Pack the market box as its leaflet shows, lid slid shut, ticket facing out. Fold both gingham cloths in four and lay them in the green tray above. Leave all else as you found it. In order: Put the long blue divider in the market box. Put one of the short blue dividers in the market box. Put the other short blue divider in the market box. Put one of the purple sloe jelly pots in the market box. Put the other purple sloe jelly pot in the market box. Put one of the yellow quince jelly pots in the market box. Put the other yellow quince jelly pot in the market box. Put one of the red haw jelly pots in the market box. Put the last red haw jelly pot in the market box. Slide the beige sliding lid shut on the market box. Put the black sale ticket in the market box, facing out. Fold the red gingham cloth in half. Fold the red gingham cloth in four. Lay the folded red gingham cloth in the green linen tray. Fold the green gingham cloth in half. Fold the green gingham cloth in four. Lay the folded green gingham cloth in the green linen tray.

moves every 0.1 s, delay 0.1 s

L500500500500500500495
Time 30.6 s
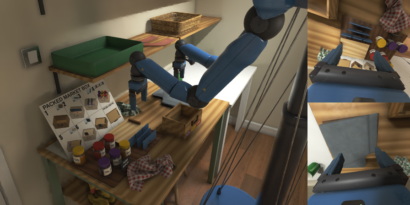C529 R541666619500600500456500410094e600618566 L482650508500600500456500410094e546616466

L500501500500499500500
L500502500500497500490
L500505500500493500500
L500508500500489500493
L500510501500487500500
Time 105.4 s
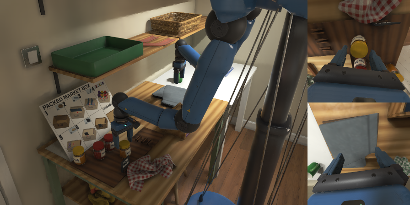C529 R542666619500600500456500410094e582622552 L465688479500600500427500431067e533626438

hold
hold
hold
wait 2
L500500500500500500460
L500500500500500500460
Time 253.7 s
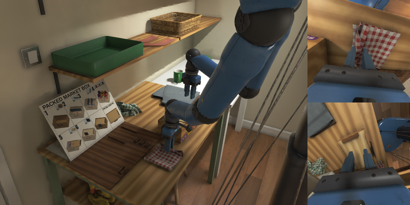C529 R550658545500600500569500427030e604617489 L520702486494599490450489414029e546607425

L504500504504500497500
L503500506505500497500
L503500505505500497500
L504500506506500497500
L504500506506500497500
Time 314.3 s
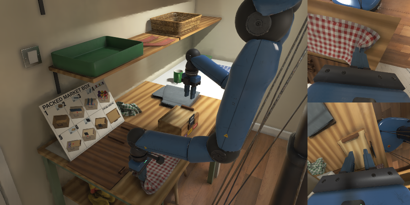C529 R550658545500600500569500428030e604617489 L490697434507599511449513415002e553617389

hold
hold
L500500500501500500500
hold
hold
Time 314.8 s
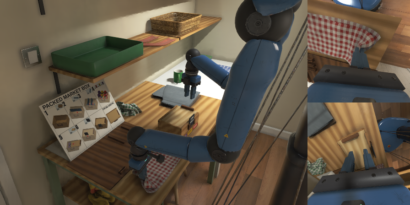C529 R550658545500600500569500428030e604617489 L490696435507599512449514415002e553617389

L500501499
L499503498499500500500
L498506496
L497509494499500501500
L496510493499500501500
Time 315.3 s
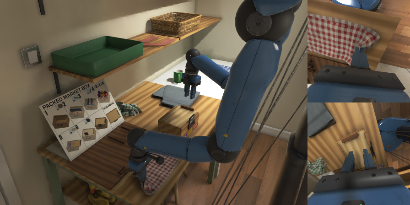C529 R550658545500600500569500428030e604617489 L489698433507599511449513415002e552617389

L497510493498500501500
L497509493
L497509494499500501515
L497507495499500501506
L497505496498500501513
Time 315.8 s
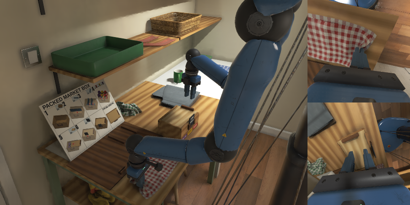C529 R550658545500600500569500428030e604617489 L488704430505599509449510414002e551617390

L498503496
L498501497499500501519
L498500497499500501500
L498499497499500501529
L498499497
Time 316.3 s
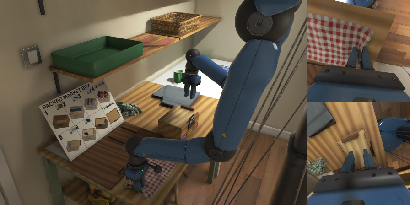C529 R550658545500600500569500428030e604617489 L486705428504600506449507414023e550617390

L498499496499500500514
L498498496
L497498496
L498497497499500501500
L500496498499500501505
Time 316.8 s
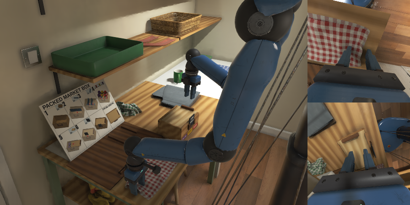C529 R550658545500600500569500428030e604617489 L485704426503600505449506414044e550617390

L501494500
L501492502
L502492503499500501500
L502493502
L502495501
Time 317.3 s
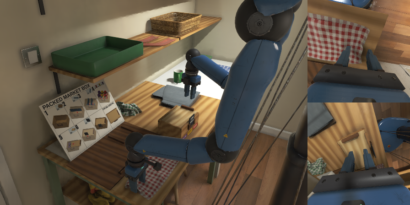C529 R550658545500600500569500428030e604617489 L485700426502600504449504414049e552617389

L501496501
L500498501
hold
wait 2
L500502500
L501505501
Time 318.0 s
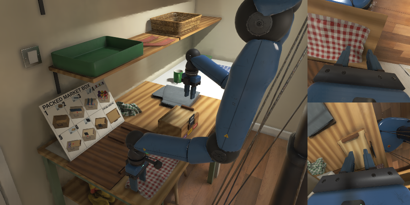C529 R550658545500600500569500428030e604617489 L486699427502600504449504414049e552617389

L501508502499500500500
L501510502
L502510501
L501509501
L500507501
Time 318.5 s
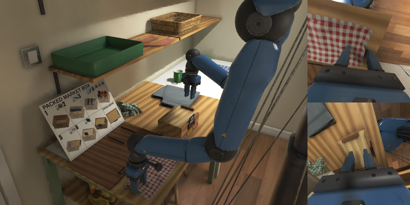C529 R550658545500600500569500428030e604617489 L486704428502600503449503414049e551617390

L500506500500500500497
L500504500
L500503500500500500490
L500502500
L501502501501500500491
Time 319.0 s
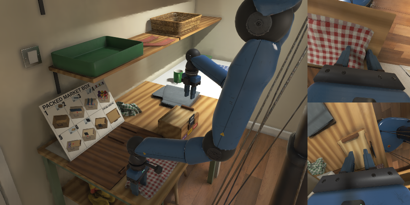C529 R550658545500600500569500428030e604617489 L486707428502600502449503414046e550617391

hold
L501502501500500500493
L502502502
L502502502501500499496
L502502502
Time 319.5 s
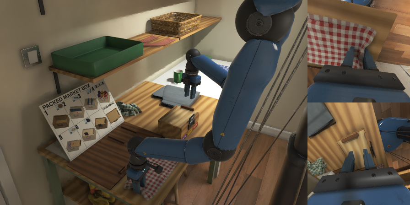C529 R550658545500600500569500428030e604617489 L486707428501600503449503414030e550617390

L502502502500500500495
L502502503501500500500
L502502502501500499496
L502502502
L502503502500500500494
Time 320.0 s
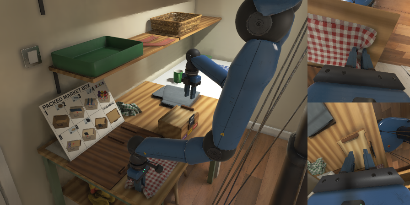C529 R550658545500600500569500428030e604617489 L487707430503600505449505414017e550617391

L502503503
L503502502501500499495
L503503502
L502503502
L502502502
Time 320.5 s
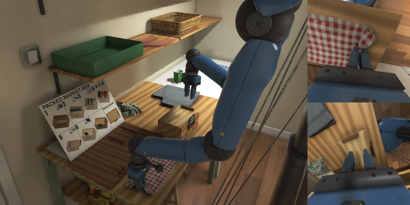C529 R550658545500600500569500428030e604617489 L488707431503600505449506414012e550617391

L503503502501500500494
L503503502
L503503502
L503503503501500499500
L503503503
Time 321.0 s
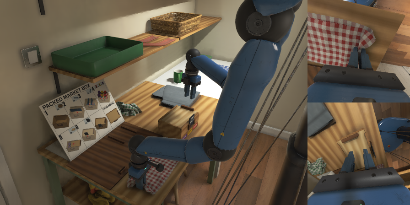C529 R550658545500600500569500428030e604617489 L488707432503600506449506414011e550617391

L503503503501500499500
hold
hold
hold
L502503502501500499500
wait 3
L502501502
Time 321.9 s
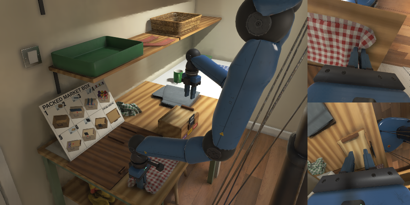C529 R550658545500600500569500428030e604617489 L489707432504600506449507414011e550617391

R500500501 L503499503
L503496503502500499500
L502492502
L502489503502500499500
L503487505
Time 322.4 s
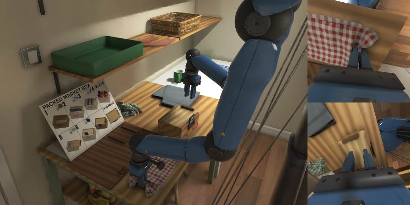C529 R550658545500600500569500428030e604617489 L490704434505600509449510414011e551617390

L504487506501500499500
L505486507502500499500
L505485508
L506485509501500499500
L506486510
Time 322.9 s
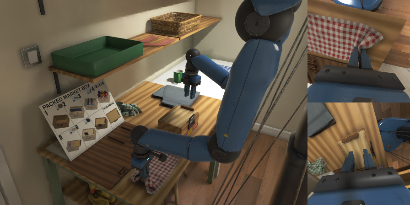C529 R550658545500600500569500428030e604617489 L492696438506599511449513415011e553617389

L507487511
L507488511499500500500
L506489510
L504491507
L503494504
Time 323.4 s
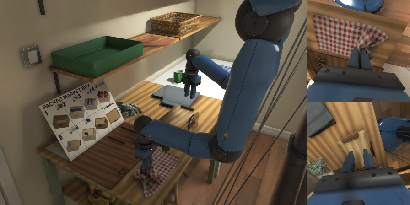C529 R550658545500600500569500428030e604617489 L495689443506599511450512415011e554618389

hold
hold
L500500500
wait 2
L499501498
L497503496
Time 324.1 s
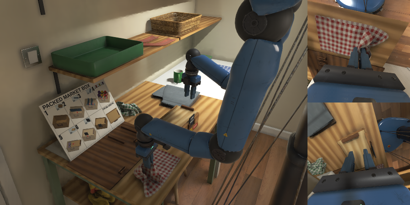C529 R550658545500600500569500428030e604617489 L496689444507599511449513415011e554618389

L495506492
L494508490
L493510488501500500500
L493511488
L493511489
